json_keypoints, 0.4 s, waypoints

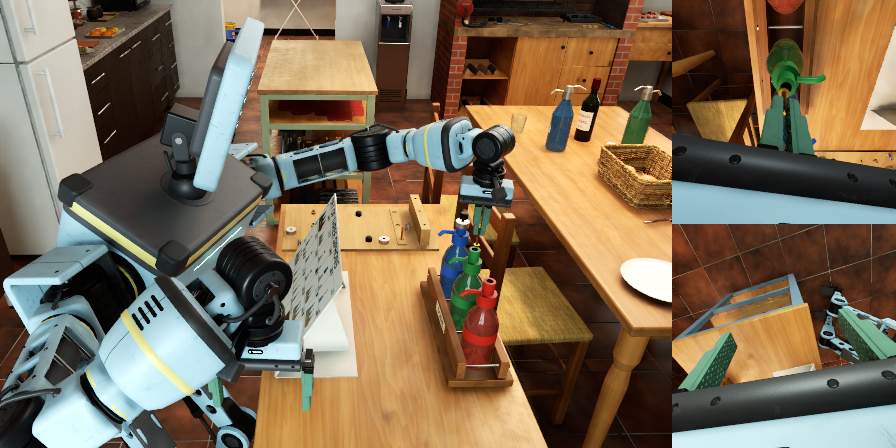R 421 -298 359, 0 -1 -100, -94 -34 0, 110. L 617 371 309, 1 0 -100, -98 -18 -1, 4. Base. Camera 699 -749 941, -31 80 -50, 93 37 2
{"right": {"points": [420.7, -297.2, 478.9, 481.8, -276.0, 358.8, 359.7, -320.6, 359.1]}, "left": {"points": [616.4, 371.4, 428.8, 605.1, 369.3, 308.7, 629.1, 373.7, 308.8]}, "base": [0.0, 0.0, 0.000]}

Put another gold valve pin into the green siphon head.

{"right": {"points": [420.4, -297.3, 479.2, 481.6, -275.7, 359.2, 359.5, -320.4, 359.3]}, "left": {"points": [614.5, 369.3, 420.3, 605.5, 367.6, 300.2, 625.4, 371.5, 300.4]}, "base": [-0.1, 0.1, 0.000]}
